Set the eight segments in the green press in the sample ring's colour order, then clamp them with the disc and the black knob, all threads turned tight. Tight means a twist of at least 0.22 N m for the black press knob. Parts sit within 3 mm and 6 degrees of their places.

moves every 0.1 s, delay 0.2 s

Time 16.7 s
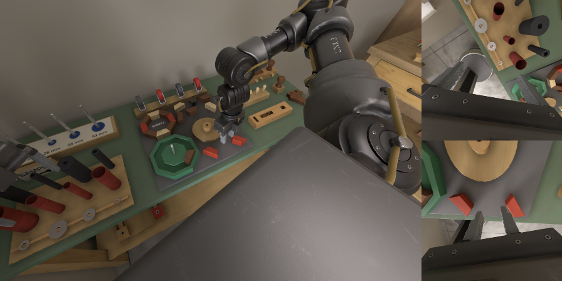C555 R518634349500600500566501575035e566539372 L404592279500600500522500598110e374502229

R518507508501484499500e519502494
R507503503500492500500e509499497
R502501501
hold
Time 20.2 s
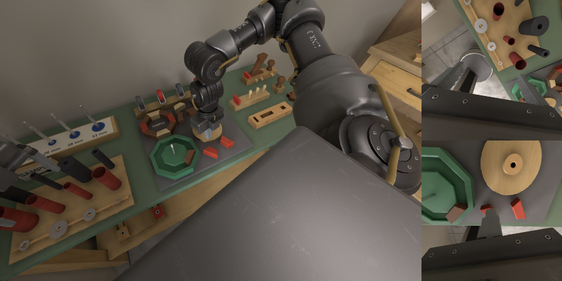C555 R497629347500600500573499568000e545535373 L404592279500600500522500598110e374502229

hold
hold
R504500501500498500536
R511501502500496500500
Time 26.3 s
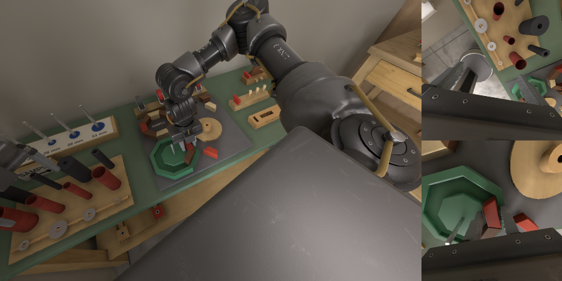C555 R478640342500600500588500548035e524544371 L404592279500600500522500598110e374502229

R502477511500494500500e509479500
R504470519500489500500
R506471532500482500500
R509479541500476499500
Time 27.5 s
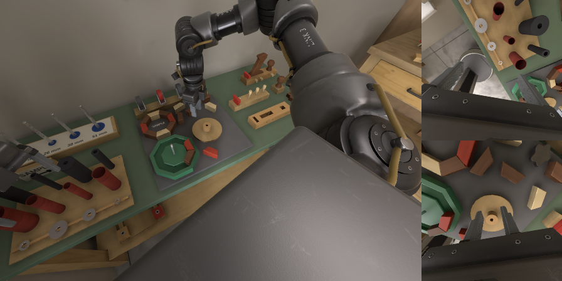C555 R485627381500600499530501596035e540532372 L404592279500600500522500598110e374502229

R511515553500469500500e488519502
R511519552500469500500e480522501
R509520547501472500500e478525500
R507518538501476500500e476526498
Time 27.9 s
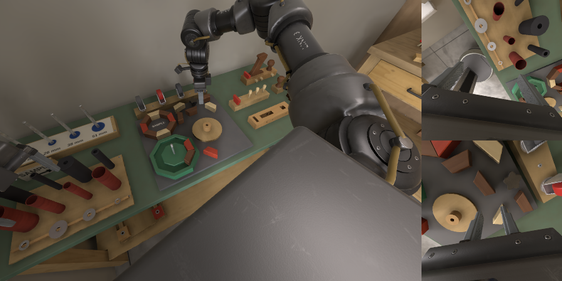C555 R489630402500600499488501599035e537536372 L404592279500600500522500598110e374502229

R505514526500483500500
R503509517500489500500
R501504508501495500500
hold
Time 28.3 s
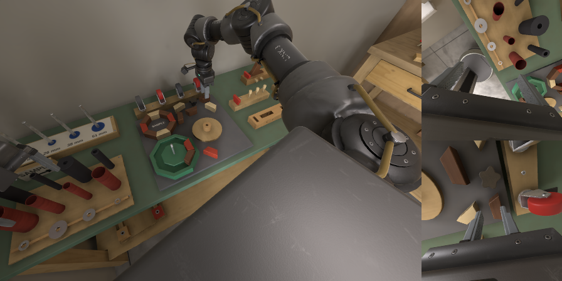C555 R492637418500600499456501590035e527545372 L404592279500600500522500598110e374502229

hold
hold
hold
R500505500
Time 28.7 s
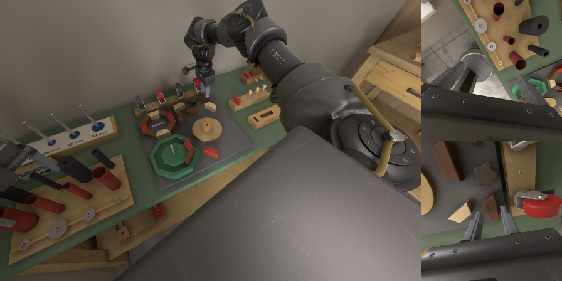C555 R492638420500600500452500588035e525546371 L404592279500600500522500598110e374502229

R500511499
R500517499
R499517500
R500512500
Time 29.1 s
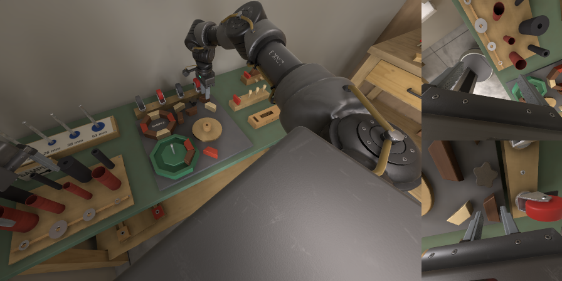C555 R492640420500600500452500588035e525548371 L404592279500600500522500598110e374502229

hold
hold
R500499500500500500464
R500500500
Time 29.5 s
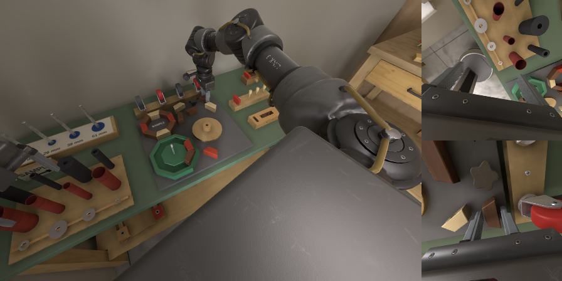C555 R492645420500600500452500588035e524551371 L404592279500600500522500598110e374502229

hold
hold
hold
hold
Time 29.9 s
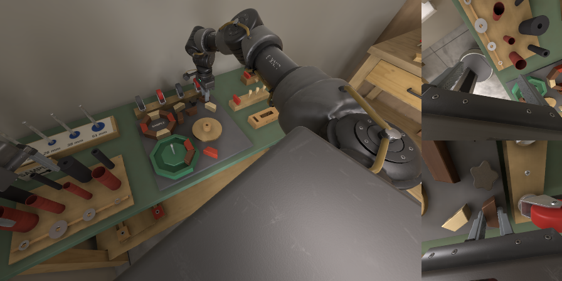C555 R492644420500600500452500588023e524551371 L404592279500600500522500598110e374502229

R500495500
R500487499
R499475499
R499467496500501500500
R496469488500504500500
R493478478500507500500
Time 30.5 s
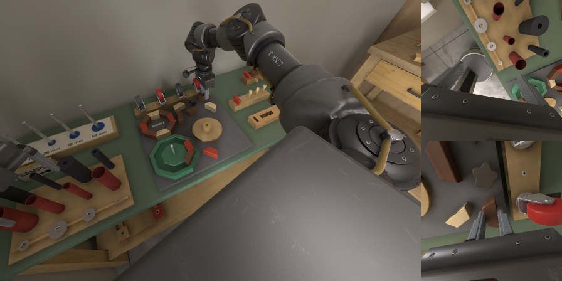C555 R492640420500600500452500588023e525548371 L404592279500600500522500598110e374502229

R488489466500511500500
R485496456499514500500
R483499449499516500500
R482500447499517500500
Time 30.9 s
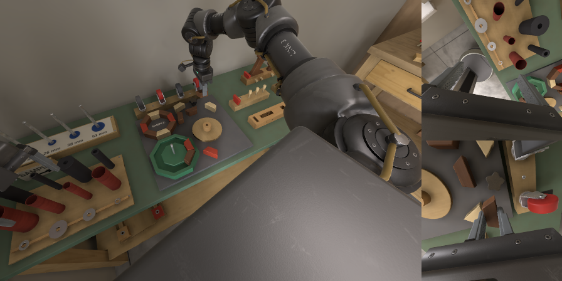C555 R490631412500600501460500592023e532540372 L404592279500600500522500598110e374502229

R481500445500517500500
R481500445500517500500e495497499
R481500444499518500500e490494498
R481500445499518500500e484495497
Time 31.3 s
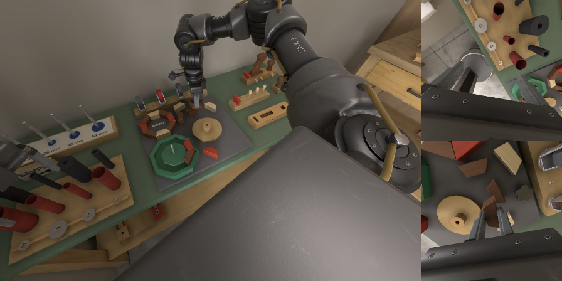C555 R483630391500600500482500598023e536539373 L404592279500600500522500598110e374502229

R481500445499518500500
R481500446500518500500e476496495
R483500451500516500500e475493494
R486500458499514500500e477495494
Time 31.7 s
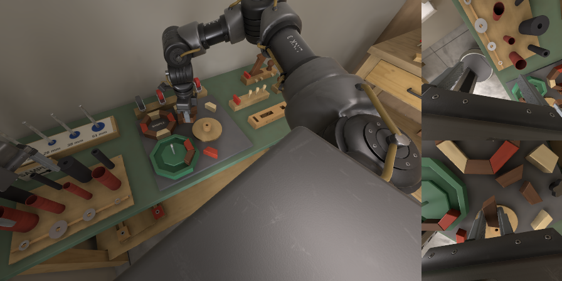C555 R475630369500600500506500600023e531538372 L404592279500600500522500598110e374502229

R490500470499510500500e482500495
R494500481499506500500e489501497
R497500491500503500500
hold
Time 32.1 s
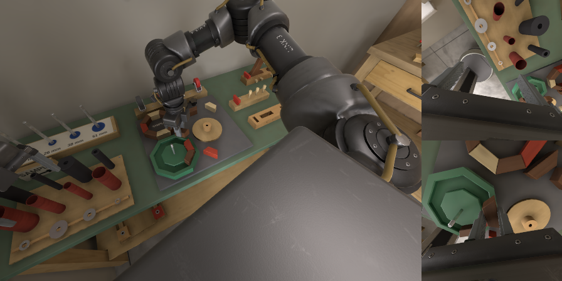C555 R470631352501600500525500597023e522537370 L404592279500600500522500598110e374502230

hold
hold
R500504500
R500508500
R500512499
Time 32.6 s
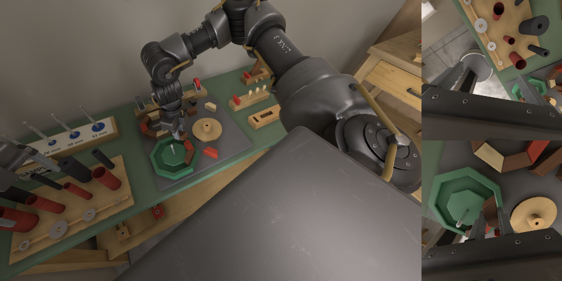C555 R469631350501600500528500596023e520537369 L404592279500600500522500598110e374502229

R500514499500501500500
R500515499
R500514500
R499511500
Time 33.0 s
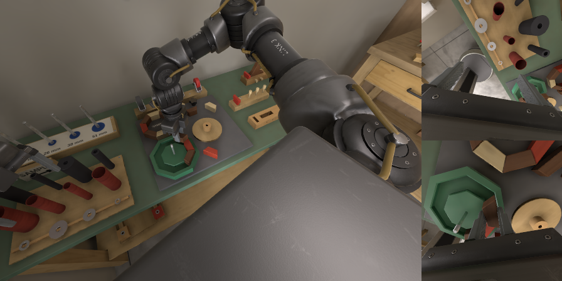C555 R469635350501600500528500596023e520540369 L404592279500600500522500598110e374502229

R500508500500500500512
R500505500
hold
hold
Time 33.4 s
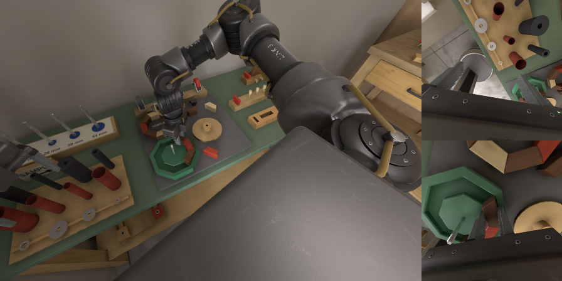C555 R469640350501600500529500596023e519543369 L404592279500600500522500598110e374502229

hold
hold
R500495500
R501489500
R502484503
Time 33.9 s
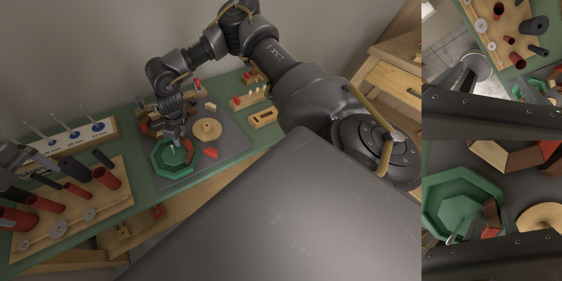C555 R469640350501600500529500596035e519544369 L404592279500600500522500598110e374502229

R505483508500501500500
R510488517500503500500
R516495527500505500500
R522500537500507500500
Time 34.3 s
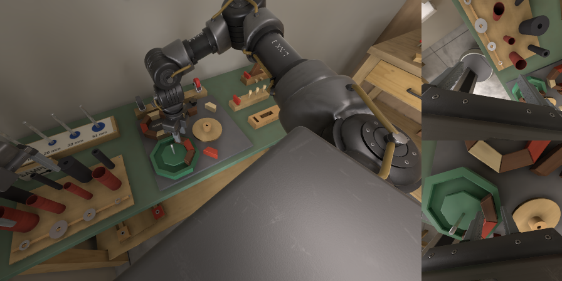C555 R470634352501600500529500596035e521540370 L404592279500600500522500598110e374502230

R526501544500508500500e532498506
R528500547500508500500e533496505
R528500548501508500500
R528500547501508500500
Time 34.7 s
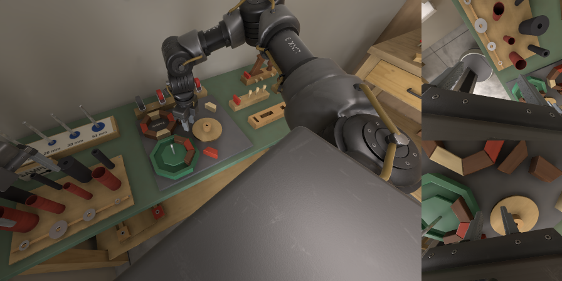C555 R478634367501600499538500592035e531539372 L404592279500600500522500598110e374502229

R528501547500508500500
R527503547500508500500
R527506546500508500500
R524508541501507500500
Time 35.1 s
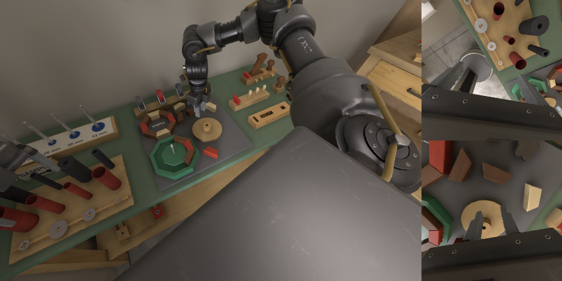C555 R489634386500600499549500587035e542539373 L404592279500600500522500598110e374502229

R520507535501506500500
R514506524501504500500
R509504515
R504502506500501500500
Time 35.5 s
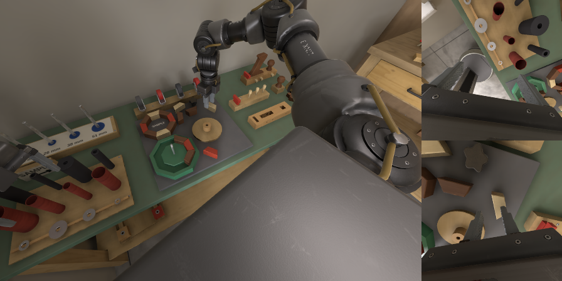C555 R498637402500600499557500582035e546542374 L404592279500600500522500598110e374502229

R501500502
hold
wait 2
R500505500
R500511500
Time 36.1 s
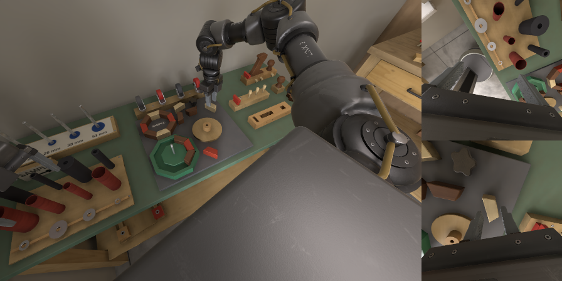C555 R500638405500600500558500582035e546543374 L404592279500600500522500598110e374502229

R500517500
R500518500501501500500
R500512500
R500504500
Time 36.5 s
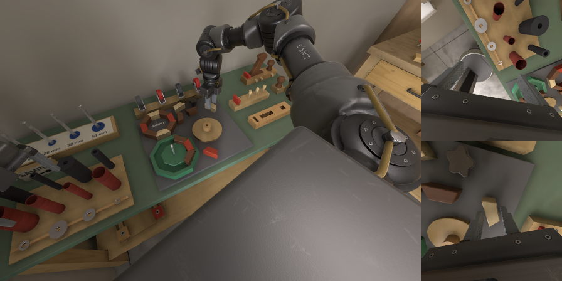C555 R500643405500600500558500582035e545545374 L404592279500600500522500598110e374502229

hold
R501500499500500500464
hold
R500501500
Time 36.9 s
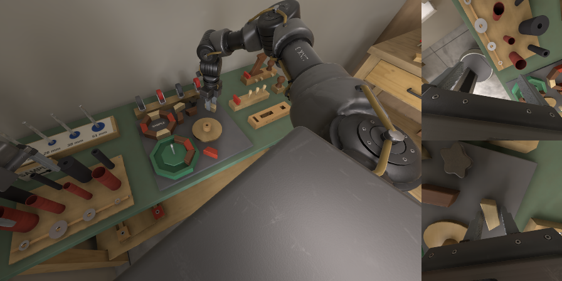C555 R500645405500600500558500581035e545547374 L404592279500600500522500598110e374502229

hold
hold
hold
R499494499
R498487497500502500500
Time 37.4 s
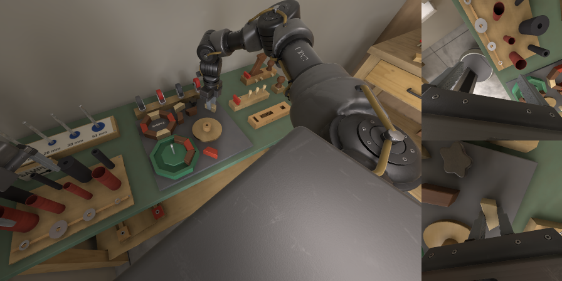C555 R500645405500600500558500581023e545547374 L404592279500600500522500598110e374502229

R493473492500509500500e502482499
R488464485500516500500
R481462476500524500500
R476468469499532500500e493483498
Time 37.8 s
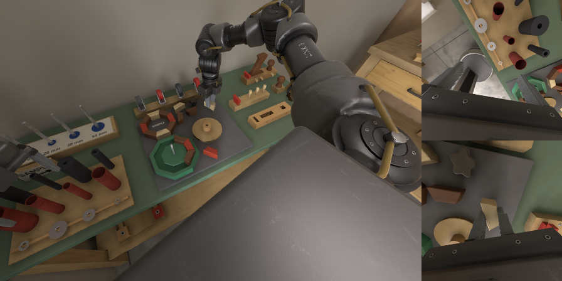C555 R498638403500600500565500576023e546544373 L404592279500600500522500598110e374502229

R472480464499537500500e486486498
R470491463499539499500e481491498
R470499462500539499500e478495498
R470500462500540500500e475496497
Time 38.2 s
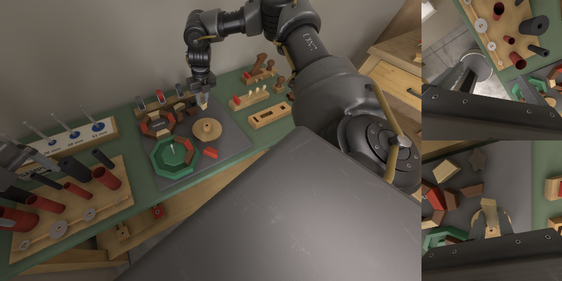C555 R489627390500600500591500542023e544537373 L404592279500600500522500598110e374502229

R470500462500540500500e475498497
R471499463500539500500e471496495
R470500462500539500500e469497494
R471501463500539500500e471500494
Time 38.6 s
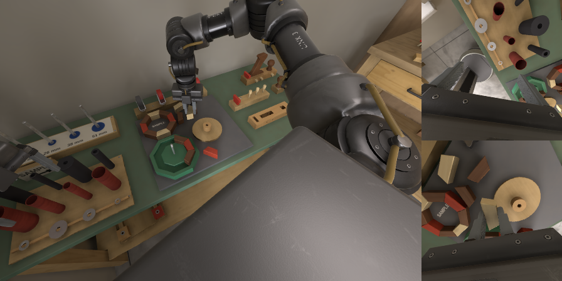C555 R477627375501600500599499489023e535535372 L404592279500600500522500598110e374502229

R470503462500540500500e468499492
R471505463500540500500e465501490
R474507467500535500500e469505491
R477508471500530501500
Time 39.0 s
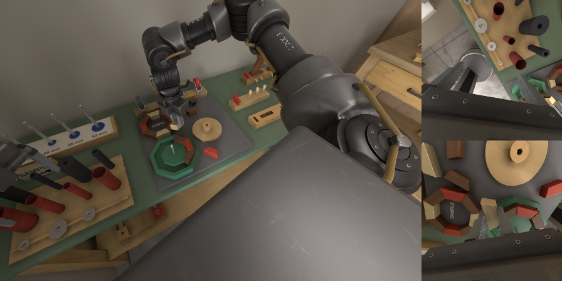C555 R465627360501600500579499439023e522534369 L404592279500600500522500598110e374502229

R483507479500523501500
R490505487500514500500
R496502495500507500500
hold
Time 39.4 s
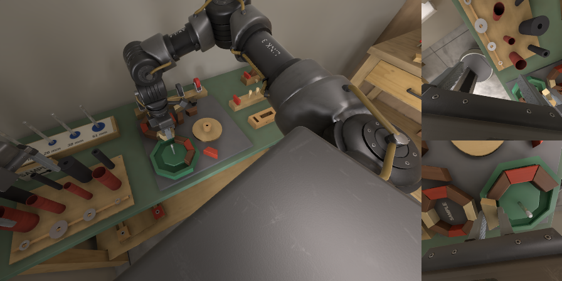C555 R457631350500600500551500414023e511538366 L404592279500600500522500598110e374502230

hold
hold
R500504499
R500508499
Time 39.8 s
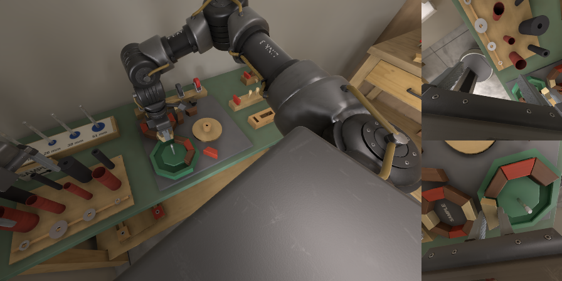C555 R456631349500600500548500412023e510538365 L404592279500600500522500598110e374502229

R501512499
R501514499500501500500
R501515499
R500514500
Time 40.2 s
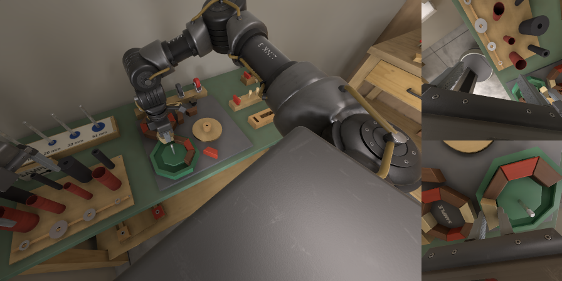C555 R457634349501600500548500412023e509540365 L404592279500600500522500598110e374502229

R500511500
R500508500500500501512
R500505500
R500502500500500500500
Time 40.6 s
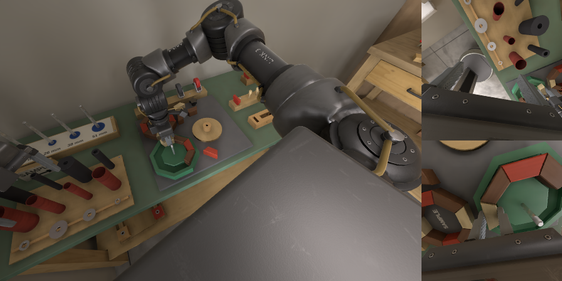C555 R457640348501600500547500412023e509544365 L404592279500600500522500598110e374502229

hold
hold
hold
R500494500
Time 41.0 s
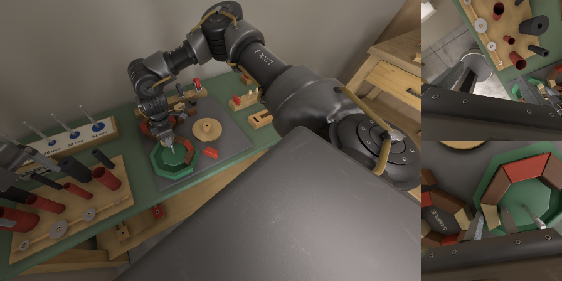C555 R457641348500600500547500412035e509546365 L404592279500600500522500598110e374502229

R501488500
R502484504
R504484509
R508489518
R512494528e517493506
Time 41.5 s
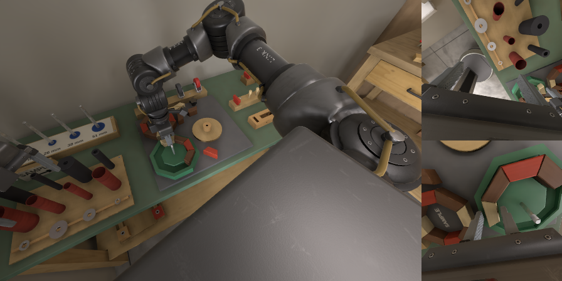C555 R457637349500600500547500412035e510543366 L404592279500600500522500598110e374502229

R517499539500499500500e521494507
R520500546
R522500550
R522500550
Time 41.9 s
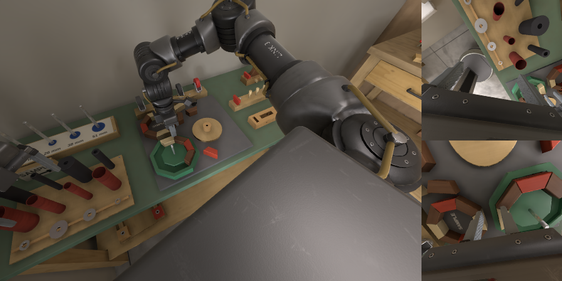C555 R461634359500600500548500412035e516540368 L404592279500600500522500598110e374502230

R522503550
R522505550
R520507545
R516508537500499500500
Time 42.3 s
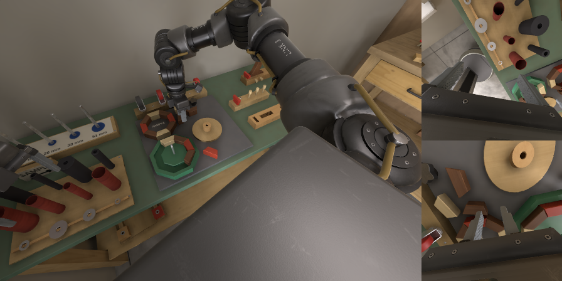C555 R469634379500600500548500412035e525540371 L404592279500600500522500598110e374502229

R511507526
R507505516e500500500
R503502507501500500500
hold
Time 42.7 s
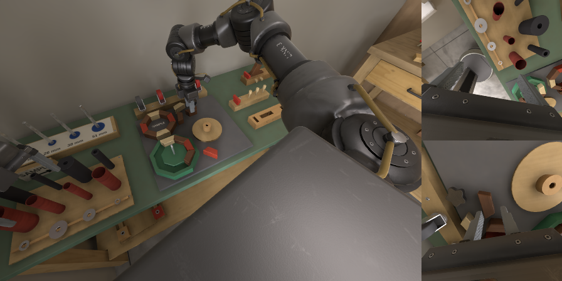C555 R476637395500600499549499413035e527543371 L404592279500600500522500598110e374502229

hold
R500500500
hold
R500503500
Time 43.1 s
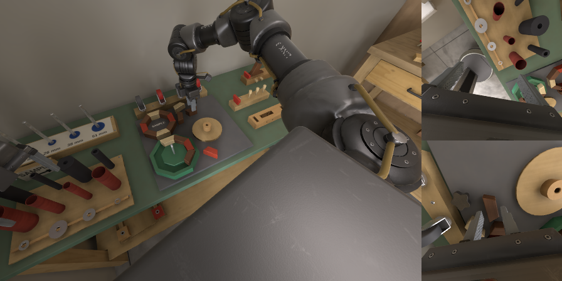C555 R477637397500600500549500413035e527542371 L404592279500600500522500598110e374502229

R500509499
R499514499500501500500
R499518499
R500515500
R500508500
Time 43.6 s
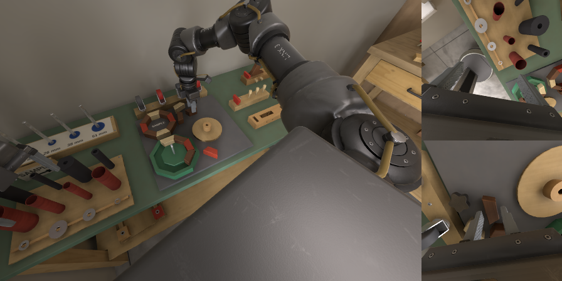C555 R477640397500600500548500412035e526544371 L404592279500600500522500598110e374502229

hold
hold
R500500500500500500464
hold
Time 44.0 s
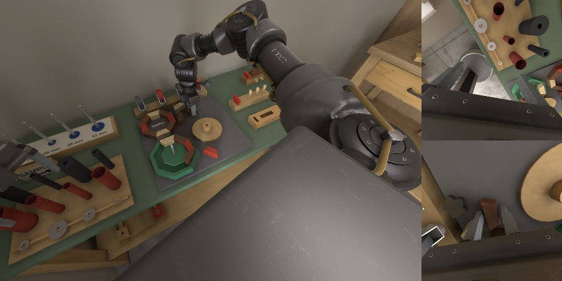C555 R477645396500600500548500412035e525547371 L404592279500600500522500598110e374502229

hold
hold
hold
hold
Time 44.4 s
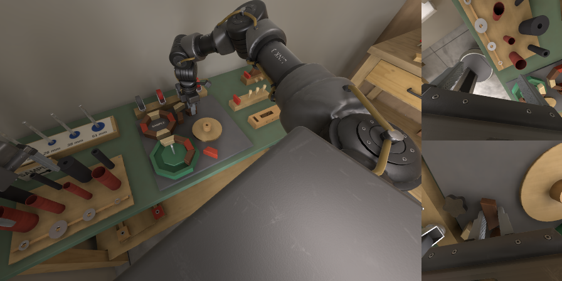C555 R477645397500600500548500412024e525547371 L404592279500600500522500598110e374502229

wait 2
R500494500
R500486499
R500473498
R499465496500498500500
R494465489500495500500
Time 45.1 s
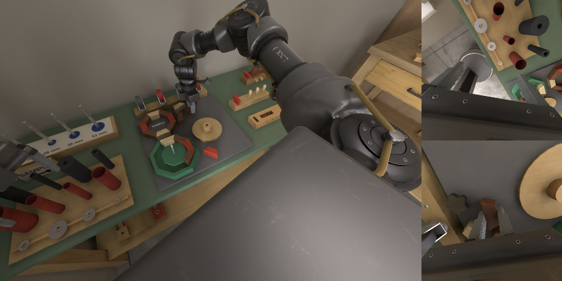C555 R477641396500600500548500412023e526545371 L404592279500600500522500598110e374502229

R490474479500492500500
R483486467500487500500
R478495457500483500500e488491496
R475500451500481500500e481491494
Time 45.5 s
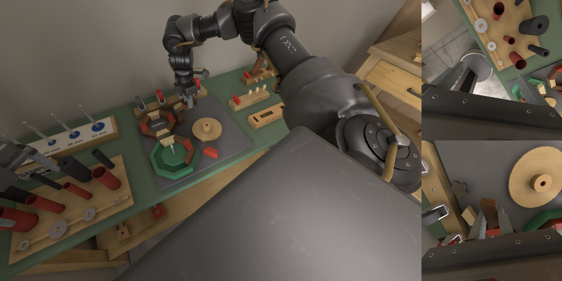C555 R474629391500600501555501416023e527538371 L404592279500600500522500598110e374502229

R474500448499480500500e478493493
R474500447499480500500
R474500447500479500500
R474500447500479500500
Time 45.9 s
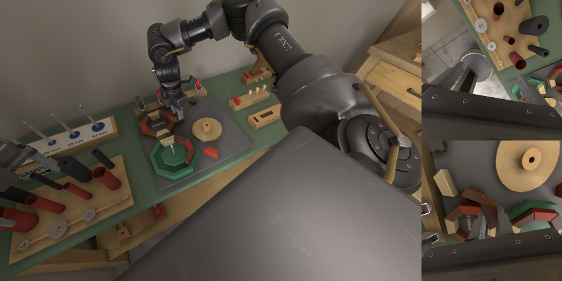C555 R464629371500600500575500434023e521534369 L404592279500600500522500598110e374502229

R475501448500480500500
R477503453499482500500
R480505460499484500500
R485504471500488500500e477501488
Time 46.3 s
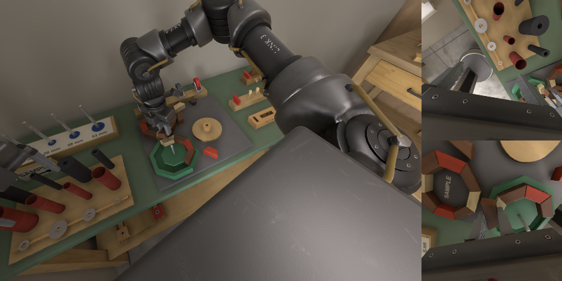C555 R454629350500600501590500457023e509534364 L404592279500600500522500598110e374502229

R491503481500493500500e484499491
R496501492500497500500
R499500498
hold
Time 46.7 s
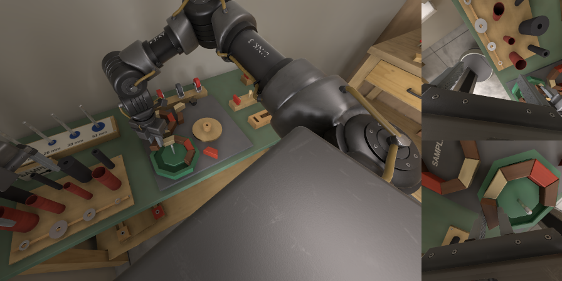C555 R449631339500600500596500471023e500534360 L404592279500600500522500598110e374502229

hold
hold
R500504500
R501508500
R502512499500499500500
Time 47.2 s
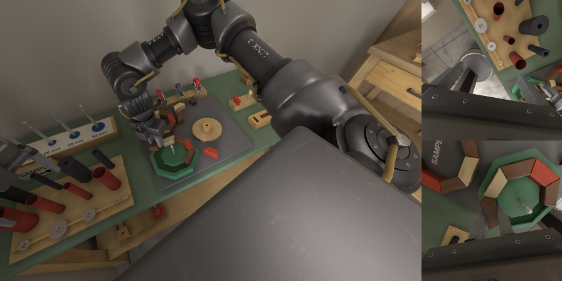C555 R449631339500600500596500471023e500534359 L404592279500600500522500598110e374502229

R502514499
R501515500
R500514500
R500511499
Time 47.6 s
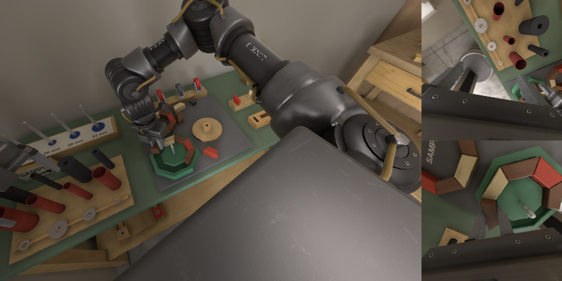C555 R449635339500600500596500472023e499538360 L404592279500600500522500598110e374502229

R500508500500500500512
R500504500
R500502500
hold
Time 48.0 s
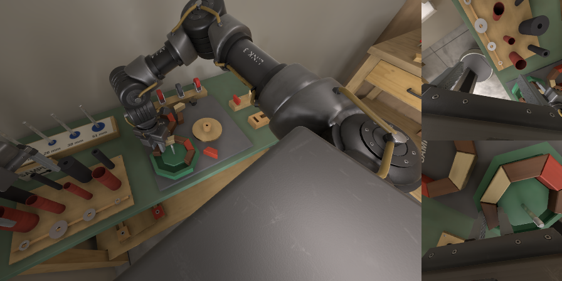C555 R449640339500600500596500472023e498541360 L404592279500600500522500598110e374502229

hold
hold
R501494501
R501487504500501500500
R502479514500503500500
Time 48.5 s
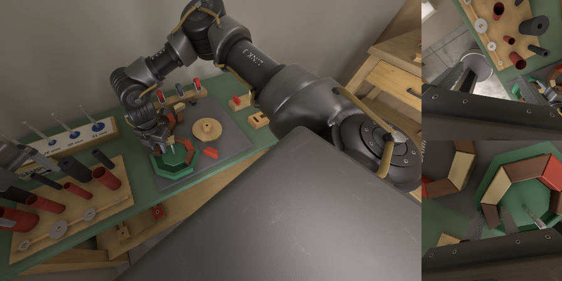C555 R449640339500600500596500472035e498541360 L404592279500600500522500598110e374502229

R504477524500505500500
R507483538500508500500
R509492549500510500500e520493509
R510499556500512500500e519499509
